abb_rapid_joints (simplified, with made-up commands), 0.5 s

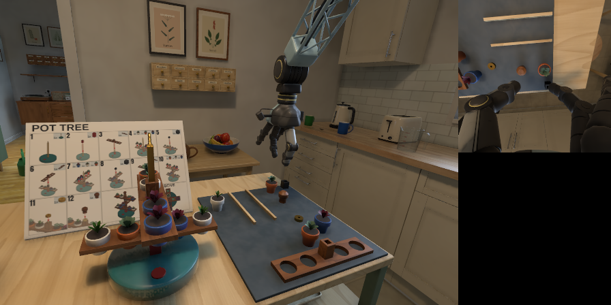R joints 7 45 -14 87 12 49 -3, 775 -216 166, 1 -2 -100, 93 -37 2, 56, tips 0 -40 176, 30 125 157, 0 38 179, -30 125 156. Torso joints 616. Camera 285 389 399, 75 -59 -29, -60 -80 5
MoveAbsJ [7.3,45.0,-13.6,86.9,11.6,48.9,-2.8], v10, fine, tool0;
g_MoveTo 55.5;
Set_thumb [0.0,-40.4,175.8];
Set_index [30.3,124.5,156.8];
Set_middle [0.0,38.4,178.6];
Set_ring [-30.3,125.1,156.5];
Set_torso [616.1];

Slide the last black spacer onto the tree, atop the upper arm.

MoveAbsJ [15.5,53.3,-10.6,76.6,11.1,49.9,-13.6], v300, fine, tool0;
g_MoveTo 56.3;
Set_thumb [0.0,-40.8,175.9];
Set_index [30.3,124.0,157.3];
Set_middle [0.0,38.5,178.5];
Set_ring [-30.3,125.1,156.4];
